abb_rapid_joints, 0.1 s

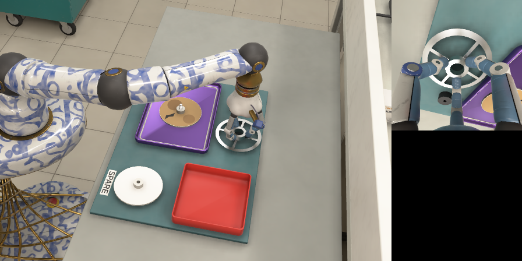R joints 46 73 85 54 -73 96 -146, 632 -198 33, 0 0 -100, -90 44 0, 33, tips 0 -24 146, 22 12 146, -22 13 146. Torso joints 434. Base. Camera 229 -1126 1057, 20 67 -72, 97 -23 6
MoveAbsJ [46.2,72.9,85.0,53.9,-73.1,96.2,-146.3], vmax, fine, tool0;
g_MoveTo 33.4;
Set_thumb [0.0,-23.9,146.0];
Set_index [21.5,12.3,146.2];
Set_middle [-22.1,12.5,146.0];
Set_torso [433.6];
Set_base [0.0,0.0,0.0];

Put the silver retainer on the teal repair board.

MoveAbsJ [46.8,73.5,84.7,55.1,-73.5,95.0,-145.7], vmax, fine, tool0;
g_MoveTo 18.5;
Set_thumb [0.0,-9.0,139.9];
Set_index [2.3,-0.4,136.1];
Set_middle [-1.4,2.3,136.1];
Set_base [0.2,0.1,0.0];
